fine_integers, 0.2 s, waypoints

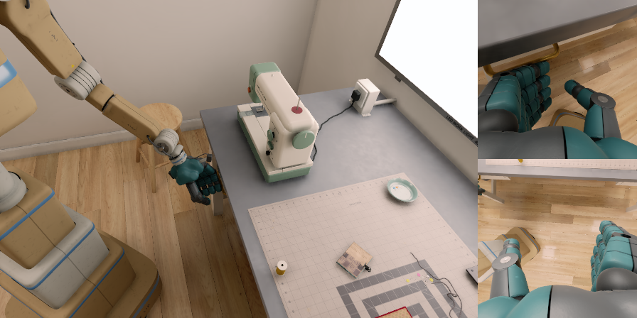R 655 -256 1107, 19 34 -92, 76 -65 -8, 156, tips 0 -96 181, 43 93 184, 14 93 184, -14 93 184, -43 93 184. L 390 433 661, 56 4 -83, 37 -91 20, 28, tips 0 29 180, 43 -25 183, 14 -25 183, -14 -25 183, -43 -25 183. Camera 793 -141 1631, -29 61 -74, 88 47 4
65496,-25580,110703,-26161,-11788,-4730,15640,0,-9582,18063,4273,9285,18368,1425,9285,18368,-1424,9285,18368,-4273,9285,18368,39003,43344,66126,28509,6430,8886,2827,0,2890,17992,4273,-2517,18326,1425,-2518,18326,-1424,-2518,18326,-4273,-2518,18326

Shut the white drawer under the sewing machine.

65558,-25548,110679,-26164,-11792,-4743,15640,0,-9581,18064,4273,9284,18368,1425,9284,18368,-1424,9284,18368,-4273,9284,18368,38947,43204,66374,28442,6259,8890,4399,0,3790,17992,4273,-4217,18426,1424,-3418,18326,-1424,-3418,18326,-4273,-3418,18326
